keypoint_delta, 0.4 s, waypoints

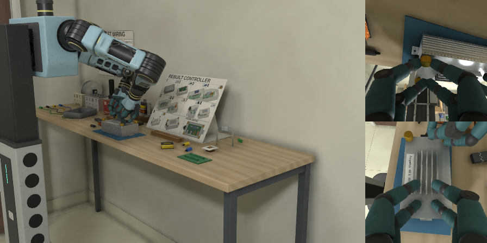R -275 384 1863, -40 82 41, 71 0 70, 16, tips 19 -16 131, 19 16 131, -19 16 131, -19 -16 131. L -339 386 1967, -29 86 -41, 83 0 -56, 10, tips 18 13 130, 19 -13 130, -19 -3 130, -19 6 129. Base. Camera 461, 0 21 98, 100 1 0

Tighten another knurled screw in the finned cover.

R500508499497501498504501504t500500500i500500500m500505502r500492504 L507500497476501514497501506t501471483i501542468m500537467r500463469 B500500500
